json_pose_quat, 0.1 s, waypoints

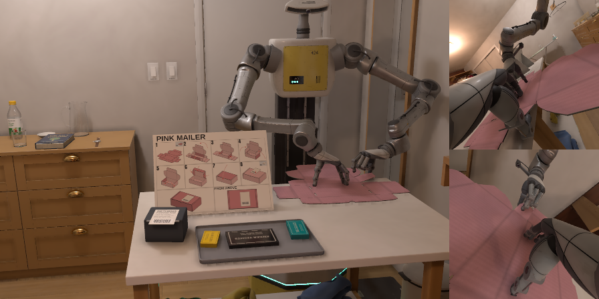R 567 5 16, 2 3 -100, -1 100 3, 104, tips 9 -12 132, 25 113 135, 8 115 135, -11 114 131. L 496 153 20, 17 -49 -86, -28 81 -52, 30, tips 14 -18 122, 16 -83 123, 7 -47 80, -11 -44 71. Base. Camera 2360 -526 633, -97 6 -25, 6 100 -2
{"right": {"position": [0.567, 0.005, 0.016], "rotation": [0.010, -0.005, 1.000, 0.015], "gripper": 0.104, "thumb": [0.009, -0.012, 0.132], "index": [0.025, 0.113, 0.135], "middle": [0.008, 0.115, 0.135], "ring": [-0.011, 0.114, 0.131]}, "left": {"position": [0.496, 0.153, 0.020], "rotation": [0.046, -0.162, 0.949, -0.265], "gripper": 0.030, "thumb": [0.014, -0.018, 0.122], "index": [0.016, -0.083, 0.123], "middle": [0.007, -0.047, 0.080], "ring": [-0.011, -0.044, 0.071]}, "base": [0.000, 0.000, 0.000]}

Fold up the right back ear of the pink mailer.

{"right": {"position": [0.563, 0.003, 0.004], "rotation": [0.001, -0.009, 1.000, -0.001], "gripper": 0.094, "thumb": [0.010, -0.006, 0.133], "middle": [0.010, 0.105, 0.137], "ring": [-0.012, 0.115, 0.131]}, "left": {"position": [0.499, 0.150, 0.031], "rotation": [0.031, -0.126, 0.961, -0.243], "gripper": 0.029, "thumb": [0.014, -0.019, 0.122], "ring": [-0.011, -0.044, 0.070]}}
